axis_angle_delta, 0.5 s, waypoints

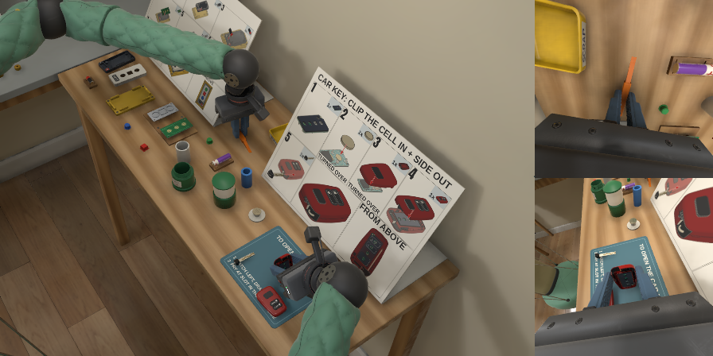R 760 -202 57, -12 75 -65, 99 15 0, 40. L 847 222 16, 0 5 -100, -100 0 0, 11. Base. Camera 423 -793 1116, 29 58 -76, 90 -43 1

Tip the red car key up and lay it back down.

right position: 0.1 -1.4 -0.2; rotation: 0.99 0.15 0.00 16.7; gripper: 3.4
left position: 0.0 0.0 -0.1; rotation: 0.22 0.93 -0.30 0.1; gripper: 0.7
base: 0.0 0.0 0.0
